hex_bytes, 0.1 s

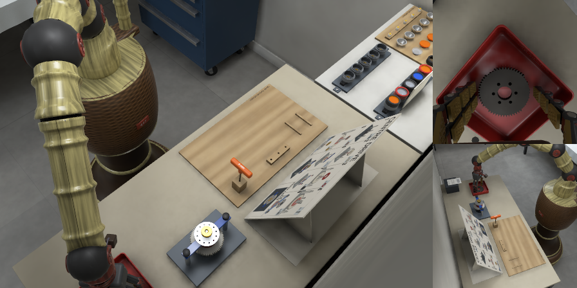R -239 1019 230, 0 100 0, -100 0 2, 97. Base. Camera 1039, 1 83 56, 100 -1 0

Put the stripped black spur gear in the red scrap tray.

7FF7FC7E1800800800415800800800
